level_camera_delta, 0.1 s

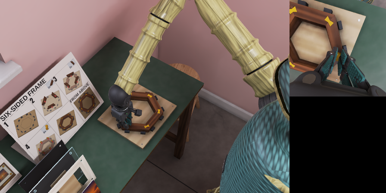R -88 1257 780, 4 100 7, -58 8 -81, 13. Base. Camera 1314, 0 81 59, 100 0 0

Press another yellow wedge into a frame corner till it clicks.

R500503500500500500487 B500500500
